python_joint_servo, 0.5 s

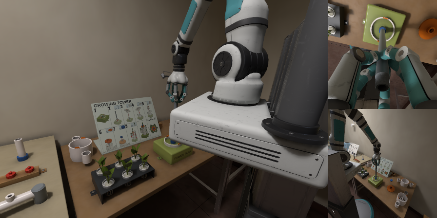R joints 36 4 137 0 39 114, 343 -202 1068, 0 0 -100, -87 -50 0, 18, tips 0 -17 147, 13 -12 146, 15 9 146, -3 16 146, -16 2 146. Torso joints 792. Base. Camera 15 499 1254, 47 -83 -30, -86 -51 5
arm.servo_j([0.625, 0.066, 2.393, 0.008, 0.682, 1.988])
arm.gripper.move(0.018)
arm.move_thumb(0.000, -0.017, 0.147)
arm.move_index(0.013, -0.012, 0.146)
arm.move_middle(0.015, 0.009, 0.146)
arm.move_ring(-0.003, 0.016, 0.146)
arm.move_little(-0.016, 0.002, 0.146)
torso.move(0.792)
base.move(0.000, 0.000, 0.000)

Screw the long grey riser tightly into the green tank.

arm.servo_j([0.627, 0.000, 2.374, 0.005, 0.766, 1.991])
arm.gripper.move(0.036)
arm.move_thumb(0.000, -0.029, 0.146)
arm.move_index(0.024, -0.011, 0.146)
arm.move_middle(0.018, 0.020, 0.146)
arm.move_ring(-0.014, 0.023, 0.146)
arm.move_little(-0.028, -0.007, 0.146)
